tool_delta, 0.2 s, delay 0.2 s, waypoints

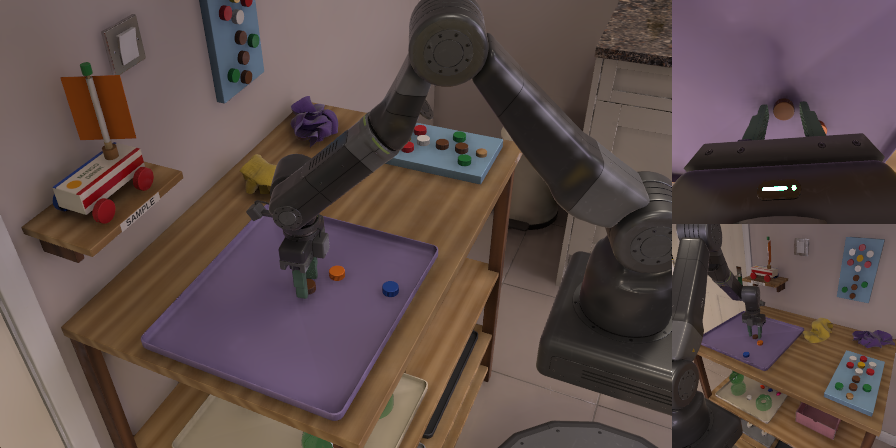R -103 888 978, 0 100 0, 30 0 95, 44. Base. Camera 1750, -3 61 79, 100 6 0

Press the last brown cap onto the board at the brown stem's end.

R501501502500500500460 B500500500
